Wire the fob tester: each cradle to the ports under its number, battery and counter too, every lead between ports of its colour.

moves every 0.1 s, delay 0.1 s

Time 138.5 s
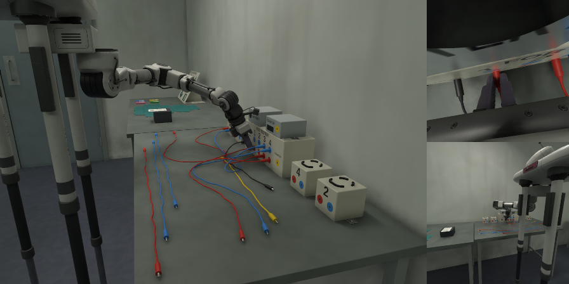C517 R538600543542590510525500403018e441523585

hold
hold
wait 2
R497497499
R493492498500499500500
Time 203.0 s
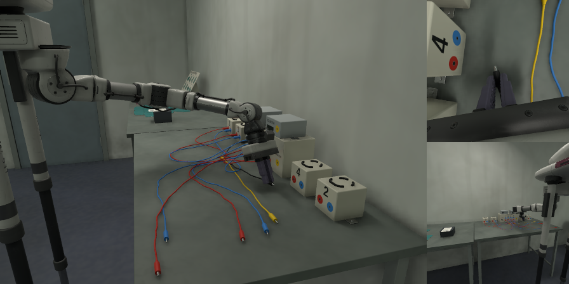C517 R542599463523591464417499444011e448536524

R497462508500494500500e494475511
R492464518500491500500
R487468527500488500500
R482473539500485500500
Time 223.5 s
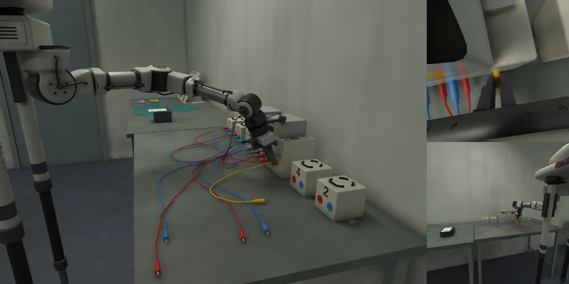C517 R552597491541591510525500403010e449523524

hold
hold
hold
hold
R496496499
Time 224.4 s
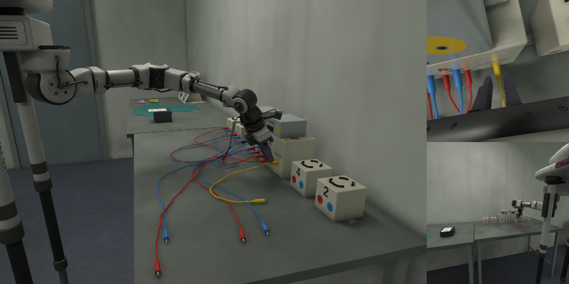C517 R547592490541591510525500403020e447520527

R475476477501502501500e493481505
R478481465500503500500e499484499
R483488454499504500500e507489492
R488494444500505500500e517496483
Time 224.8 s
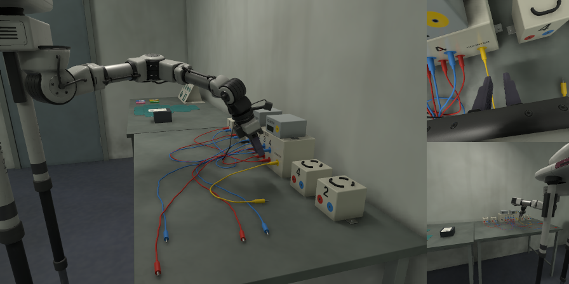C517 R536582475541591509521500402020e445512528

R492500439500505500500e523500476
R494508439500505500500e525503472
R495513443500505500500e523507473
R497518455499504500500e520510475
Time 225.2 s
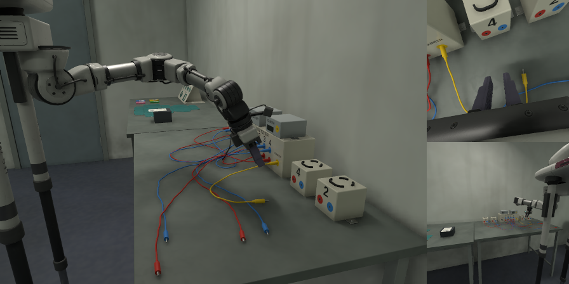C517 R533584453542591507514501401020e452512520

R498523467499503500500e514514482
R499526481500503500500e509515488
R500525491
R500519498
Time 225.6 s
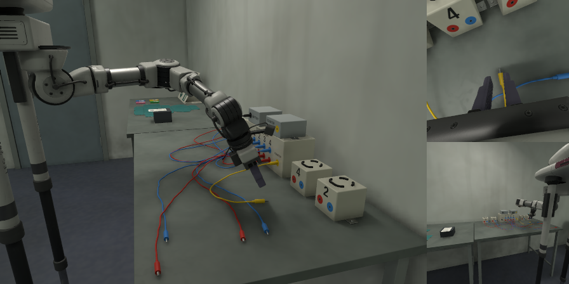C517 R532595440542591505509501400020e459519511

R499512500
R500505500
hold
R500500500
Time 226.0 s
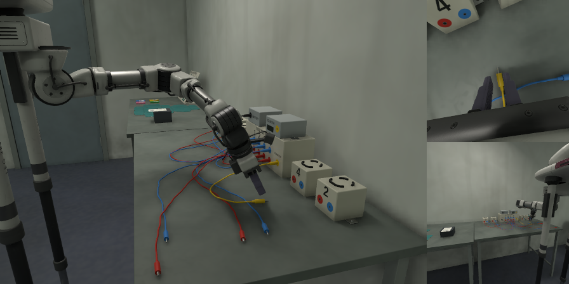C517 R532598440542591504509500400020e459521511

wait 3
R499504500
R499508499
R498512499
R498514499
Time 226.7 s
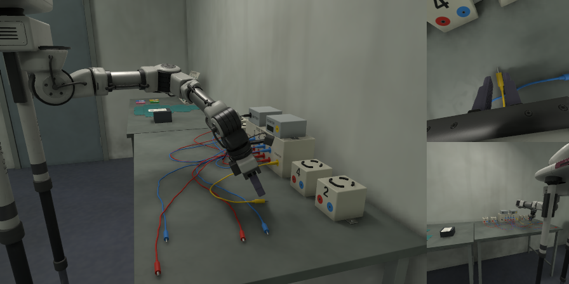C517 R532600440542591504509500400020e460523510

R499514500
R500512500e501504498
R500509500
R500505500
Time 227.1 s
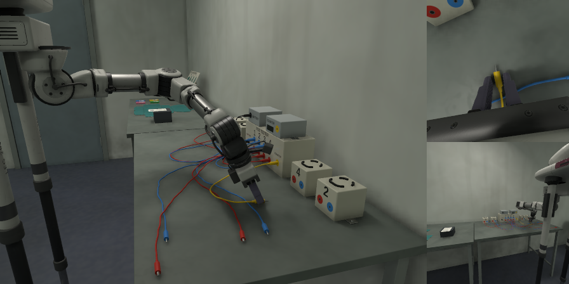C517 R531606440542591504509500400020e460525510

hold
R500502500
R500502500500500501480
hold
hold
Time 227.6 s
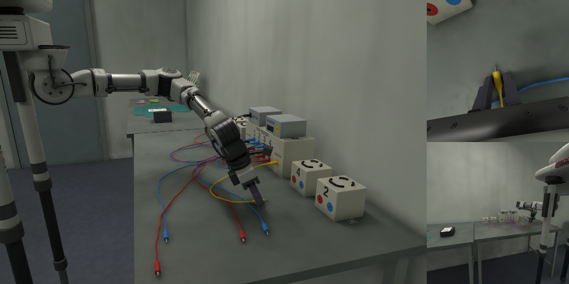C517 R531606440542591504509500400020e460525510

hold
hold
hold
hold
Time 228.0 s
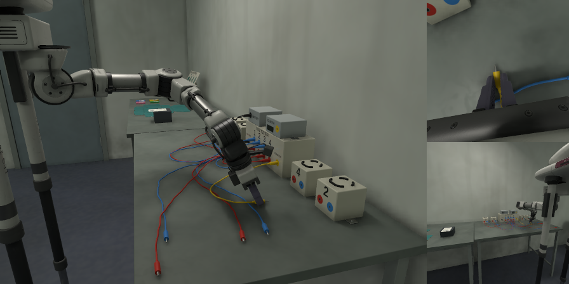C517 R531606439542591504509500400011e460525509

hold
hold
R500501502
R500497502
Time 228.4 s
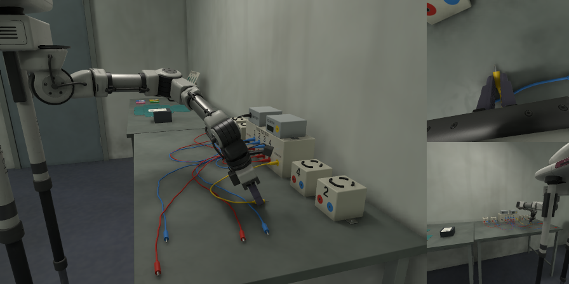C517 R531606439542591504509500400011e460525510

R500490501
R501479500
R501470501
R500463503e497477504
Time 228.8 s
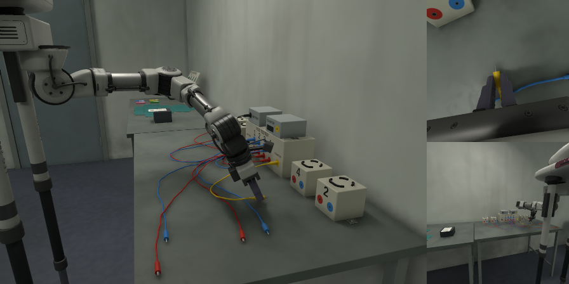C517 R531600440541591504509500400011e459522511

R500459508500499500500e495473506
R501459518500498500500e489477514
R502461529500497500500e485478518
R502465540500497501500e480481523
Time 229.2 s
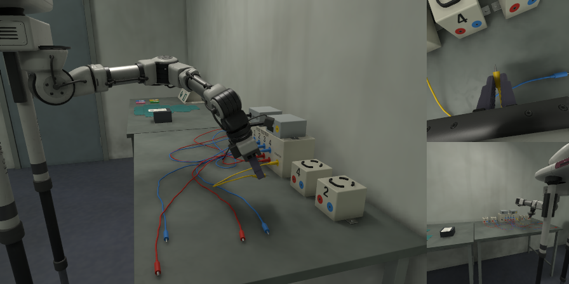C517 R532585444542591505511500401011e457513514

R503466549500497501500e476481525
R504469554500496500500e474485526
R504472556500495500500e474488524
R505477556500495501500e477492520
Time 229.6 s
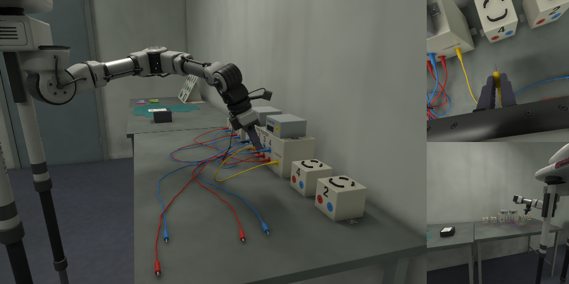C517 R533571463541591507516500401011e447506524

R506481554500496501500e479494517
R509489548500497500500e485497512
R512497538500497500500
R514506526500497500500
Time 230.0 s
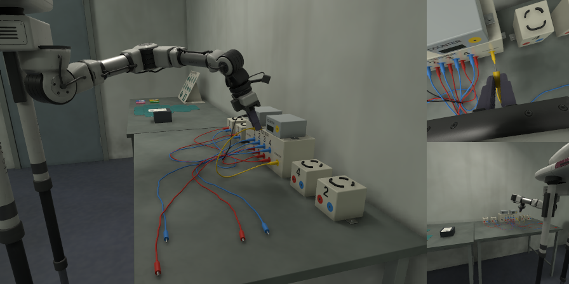C517 R537562488540591509522500402011e438504532

R515510515
R513510507501499500500
R509508503
R504504501
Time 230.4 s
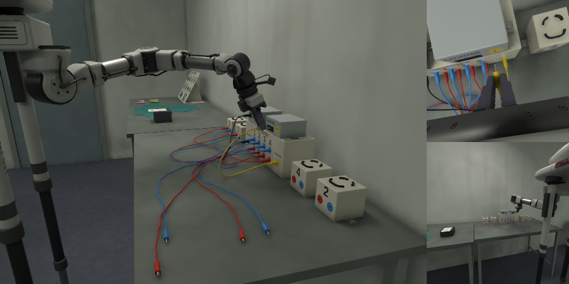C517 R542566494539592510525500403011e440506531

hold
hold
R503500499
R506499499
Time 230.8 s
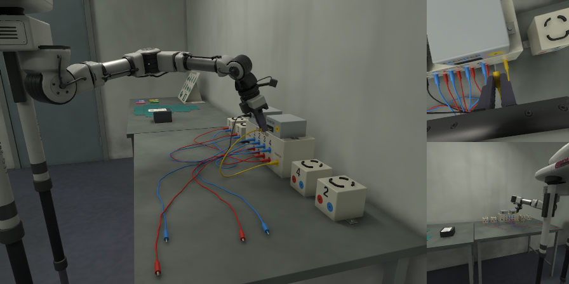C517 R544567494539591511525501403011e441507531

R509499499
R510500499
R510500500
R509500502
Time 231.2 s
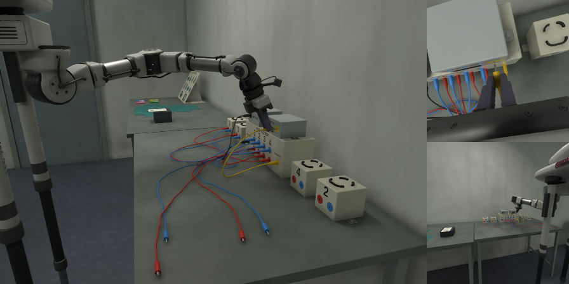C517 R547566494539591510525501403011e443508529

R508500503e505498495
R508500502
R508500502
R509500502
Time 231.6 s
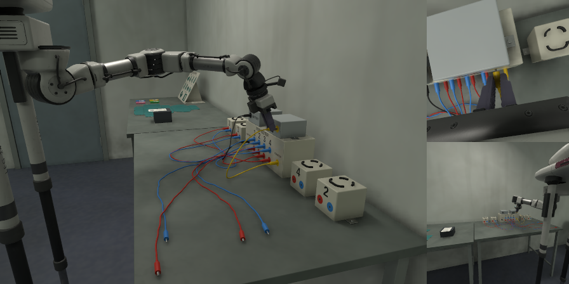C517 R550566495538592511525501403011e446508526

R510501503
R509501502
hold
hold
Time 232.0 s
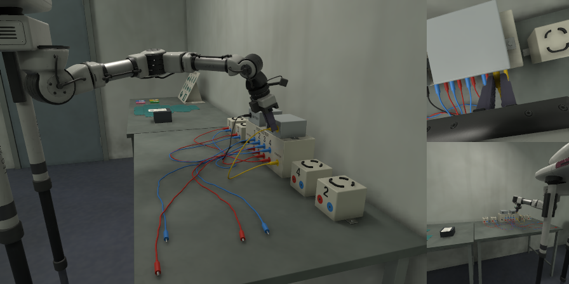C517 R551566495537592510525501403011e447508525

R503500501
R500500500
R499500500
R499500500
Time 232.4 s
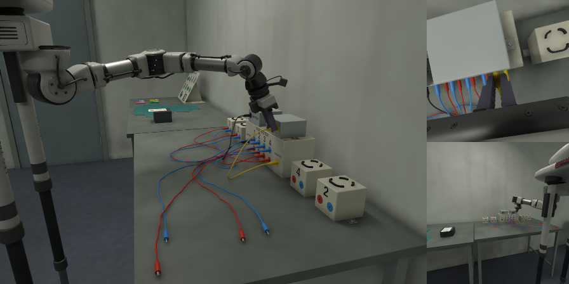C517 R551566495539592511525501403011e446508526

hold
hold
R499500500500500500510
hold
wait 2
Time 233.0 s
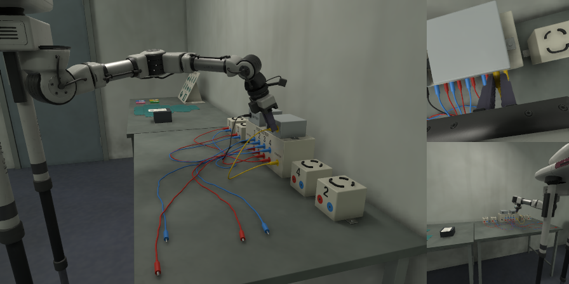C517 R551566495540591511525501403011e446508527

hold
hold
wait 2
R496496499
R492491497500502500500
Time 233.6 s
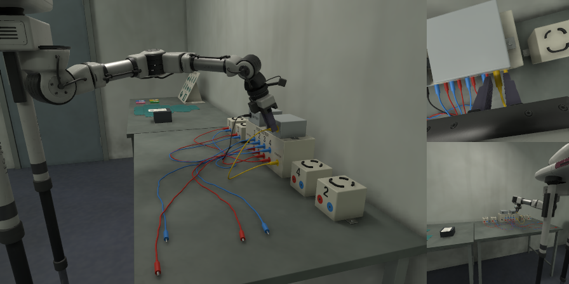C517 R551566495539591511525501403021e446508527

R486485496500503500500
R480480493500505500500e485486510
R473478489500508500500e480484513
R468481483500512500500e479488514
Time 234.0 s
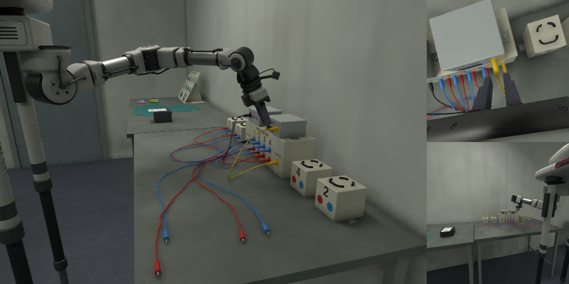C517 R542558492540591508517501401021e439503531

R465490476500516500500e480495514
R464500470500520501500e482500513
R462508463500523501500e484504512
R461513459499525500500e486508511
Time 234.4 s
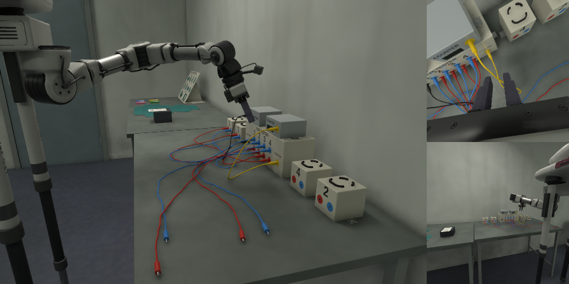C517 R526557479541591496489501401021e431502537

R461515457499527500500
R463516457500527500500
R471517456500526500500
R481517455499525501500e514515494
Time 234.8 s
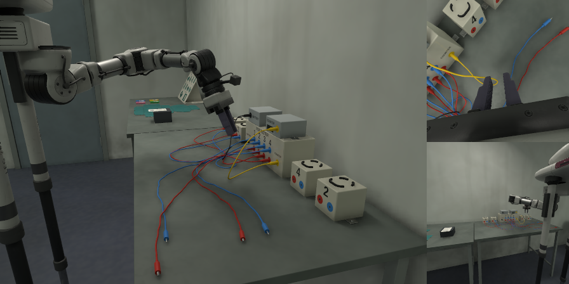C517 R511563461537591481452501412021e429508540

R495518451499525501500e526514485
R508519449500524500500e536516476
R519521448500523500500e542519468
R525521447499523500500e542521464
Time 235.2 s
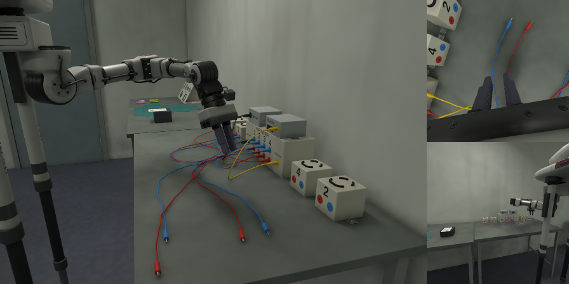C517 R512571439527591469424500435021e443515530

R527520446499523500500e540521460
R526521447499522500500e539519454
R525522450500522500500
R523522455500521499500
